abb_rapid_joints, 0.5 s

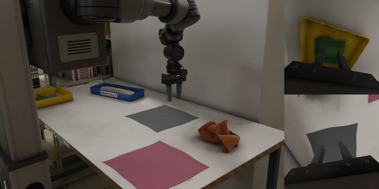R joints 86 -8 -119 60 -64 10 72, 566 -7 122, 0 0 -100, -100 1 0, 47. L joints 70 83 -111 62 -51 16 -102, 286 769 93, 0 0 -100, 6 -100 0, 37. Torso joints 859. Base. Camera -288 -893 514, 58 76 -29, 79 -61 -4
T_ROB_R: MoveAbsJ [86.2,-7.6,-118.6,60.3,-63.6,9.9,71.9], vmax, fine, tool0;
T_ROB_R: g_MoveTo 46.7;
T_ROB_L: MoveAbsJ [69.7,83.0,-111.3,61.5,-51.3,16.1,-102.0], vmax, fine, tool0;
T_ROB_L: g_MoveTo 36.6;
Set_torso [858.5];
Set_base [0.0,0.0,0.0];

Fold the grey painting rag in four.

T_ROB_R: MoveAbsJ [86.1,-7.5,-118.6,60.4,-63.5,9.9,72.0], vmax, fine, tool0;
T_ROB_L: MoveAbsJ [79.5,79.9,-112.8,66.1,-58.7,11.0,-90.4], vmax, fine, tool0;
T_ROB_L: g_MoveTo 39.6;
Set_base [0.1,0.0,0.0];
